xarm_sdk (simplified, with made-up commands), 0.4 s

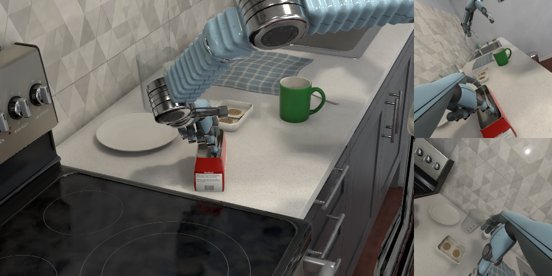R 455 -127 1170, 0 0 -100, 100 0 0, 108, tips 16 23 126, 25 155 127, 7 155 127, -11 156 122, -28 156 103. L 489 187 997, -18 -6 -98, -31 95 0, 21, tips 30 -76 127, 26 -157 128, 7 -69 82, -9 -63 72, -21 -60 63. Camera -54 1335 1684, 38 -80 -47, -91 -42 -3
right.set_servo_cartesian([454.6, -127.1, 1169.8, -180.0, 0.0, 90.0])
right.set_gripper_position(850)
right.move_thumb(16.1, 22.8, 126.3)
right.move_index(24.9, 155.2, 127.3)
right.move_middle(6.5, 155.1, 127.3)
right.move_ring(-11.4, 155.8, 122.5)
right.move_little(-28.0, 155.9, 103.0)
left.set_servo_cartesian([488.8, 186.8, 997.3, -180.0, -10.7, -161.8])
left.set_gripper_position(164)
left.move_thumb(29.7, -75.8, 127.2)
left.move_index(25.7, -157.2, 127.7)
left.move_middle(7.4, -69.1, 81.8)
left.move_ring(-9.1, -62.8, 71.5)
left.move_little(-20.9, -60.2, 62.6)

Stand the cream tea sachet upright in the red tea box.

right.set_servo_cartesian([454.5, -126.8, 1169.8, -180.0, 0.0, 90.0])
left.set_servo_cartesian([488.3, 186.9, 984.0, -180.0, -10.6, -161.7])
left.set_gripper_position(153)
left.move_thumb(28.9, -76.7, 127.0)
left.move_index(25.4, -155.3, 127.8)
left.move_middle(7.4, -69.2, 81.2)
left.move_ring(-9.2, -62.9, 71.1)
left.move_little(-20.4, -60.3, 62.4)
